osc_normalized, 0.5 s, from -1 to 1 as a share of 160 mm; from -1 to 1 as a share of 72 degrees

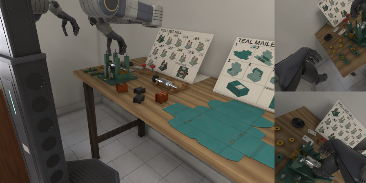R 426 50 155, 0 0 -100, 97 -25 0, 54, tips 15 12 124, 21 81 126, 4 81 125, -13 82 121, -28 84 109. L 372 376 243, 0 0 -100, -94 34 0, 44, tips 15 -17 124, 21 -76 126, 4 -77 126, -13 -77 122, -28 -79 109. Base. Camera -405 -717 411, 74 54 -41, 59 -81 0

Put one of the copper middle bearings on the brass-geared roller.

[-0.003, -0.017, 0.090, 0.000, 0.000, 0.007, 0.05, 0.004, 0.051, -0.006, 0.000, -0.029, -0.003, 0.000, -0.016, -0.003, 0.000, -0.013, 0.000, 0.001, -0.013, 0.000, 0.000, 0.000, 0.000, 0.000, 0.000, 0.000, 0.07, 0.000, 0.000, 0.000, 0.000, 0.000, 0.000, 0.000, 0.000, 0.000, 0.000, 0.000, 0.000, 0.000, 0.000, 0.000, 0.000, 0.000, 0.000]
